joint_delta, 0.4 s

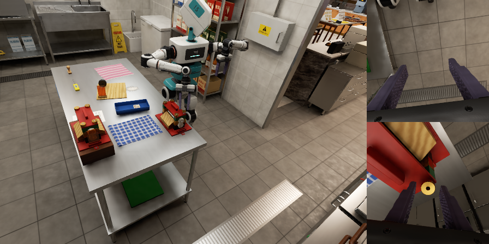R joints 103 57 -100 99 -108 82 -92, 568 -364 177, 39 -22 -90, 68 72 12, 46. L joints 108 36 -81 112 111 -103 80, 372 125 266, 0 0 -100, -1 100 0, 80. Torso joints 395. Base. Camera 1503 -1068 1005, -62 47 -63, 54 84 10

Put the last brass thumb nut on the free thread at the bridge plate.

R485495496485493483495496 B500500500
